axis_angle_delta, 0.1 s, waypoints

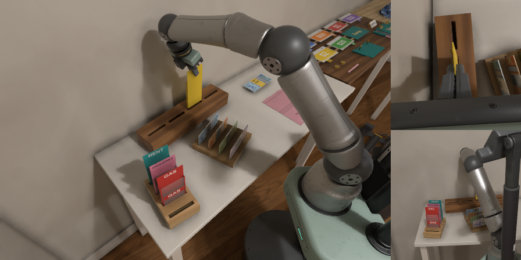R 453 -407 229, -32 -31 -89, -70 72 0, 1. Base. Camera 464 369 726, -1 -69 -73, -100 2 -1

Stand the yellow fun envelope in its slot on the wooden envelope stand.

position: 0.1 0.1 -2.7; rotation: -0.54 -0.64 -0.54 0.7; gripper: 0.0
base: 0.0 0.0 0.0
